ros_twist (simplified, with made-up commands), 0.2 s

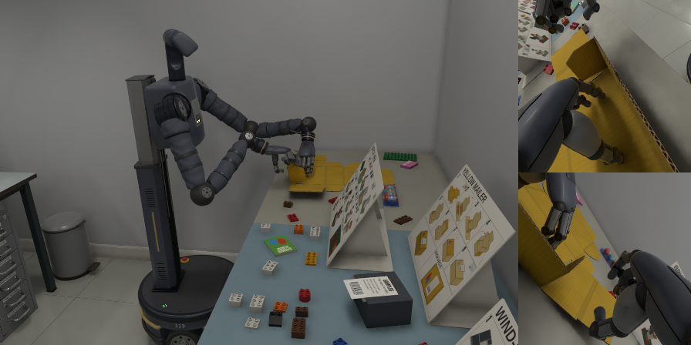R 517 -92 93, 43 -22 -88, 90 23 38, 29, tips 16 16 107, 16 77 108, 6 44 74, -10 40 66, -21 39 60. L 573 82 23, -2 0 -100, 12 99 -1, 94, tips 13 3 125, 21 -98 125, 8 -112 126, -13 -99 122, -27 -98 106. Base. Camera 551 -1775 726, -9 93 -36, 100 8 -5

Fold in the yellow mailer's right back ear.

right_twist: {linear: {x: 0.011, y: -0.024, z: 0.073}, angular: {x: 0.53, y: 0.15, z: 0.41}}
right_gripper: {position: 0.029}
right_thumb: {thumb_x: 0.000, thumb_y: 0.000, thumb_z: 0.000}
right_index: {index_x: 0.000, index_y: 0.000, index_z: 0.000}
right_middle: {middle_x: 0.000, middle_y: 0.000, middle_z: 0.000}
right_ring: {ring_x: 0.000, ring_y: 0.000, ring_z: 0.000}
right_little: {little_x: 0.000, little_y: 0.000, little_z: 0.000}
left_twist: {linear: {x: 0.169, y: 0.047, z: 0.025}, angular: {x: -0.02, y: -0.09, z: 0.12}}
left_gripper: {position: 0.094}
left_thumb: {thumb_x: 0.004, thumb_y: 0.006, thumb_z: 0.000}
left_index: {index_x: 0.000, index_y: -0.005, index_z: 0.000}
left_middle: {middle_x: -0.012, middle_y: 0.045, middle_z: 0.000}
left_ring: {ring_x: 0.000, ring_y: 0.000, ring_z: 0.000}
left_little: {little_x: 0.000, little_y: 0.000, little_z: 0.000}
cmd_vel: {linear: {x: 0.000, y: 0.000}, angular: {z: 0.00}}
